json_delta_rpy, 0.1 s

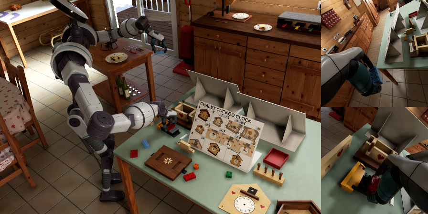R 561 -260 44, 0 -3 -100, 80 61 -2, 37, tips 21 18 153, 22 94 154, 9 55 78. L 572 299 351, 1 0 -100, -97 26 -1, 34, tips 21 -24 153, 21 -101 155, 8 -56 78. Base. Camera 446 -1796 1295, 3 82 -58, 99 -10 -9

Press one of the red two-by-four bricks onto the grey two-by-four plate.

{"right": {"position": {"x": -0.5, "y": 0.1, "z": 3.5}, "grip": 0.18}, "left": {"grip": 0.16}}
